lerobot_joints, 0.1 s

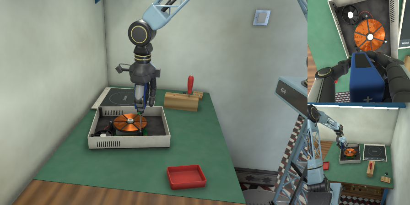R joints -16 39 -23 101 15 44 87, 731 -30 184, -2 -8 -100, -18 -98 8, 36, tips 0 -29 176, 30 29 178, 0 30 178, -30 17 175. Torso joints 561. Base. Camera 685 741 557, 0 -90 -43, -100 -2 4
{"j1.pos": -16.4, "j2.pos": 39.2, "j3.pos": -23.3, "j4.pos": 101.0, "j5.pos": 14.7, "j6.pos": 44.0, "j7.pos": 87.5, "grip.pos": 24, "thumb_x.pos": 0.0, "thumb_y.pos": -29.1, "thumb_z.pos": 175.7, "index_x.pos": 30.3, "index_y.pos": 29.2, "index_z.pos": 177.7, "middle_x.pos": 0.0, "middle_y.pos": 30.2, "middle_z.pos": 177.9, "ring_x.pos": -30.3, "ring_y.pos": 17.0, "ring_z.pos": 174.6, "t1.pos": 560.8, "forward.pos": 0.0, "left.pos": 0.0, "turn_left.pos": 0.0}

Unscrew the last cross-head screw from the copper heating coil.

{"j1.pos": -16.3, "j2.pos": 39.5, "j3.pos": -23.2, "j4.pos": 101.1, "j5.pos": 14.9, "j6.pos": 43.4, "j7.pos": 87.4, "grip.pos": 14, "thumb_x.pos": 0.0, "thumb_y.pos": -10.0, "thumb_z.pos": 168.8, "index_x.pos": 30.3, "index_y.pos": 14.4, "index_z.pos": 173.8, "middle_x.pos": 0.0, "middle_y.pos": 11.6, "middle_z.pos": 172.9, "ring_x.pos": -30.3, "ring_y.pos": 16.7, "ring_z.pos": 174.5, "t1.pos": 560.9, "forward.pos": 0.0, "left.pos": 0.0, "turn_left.pos": 0.0}
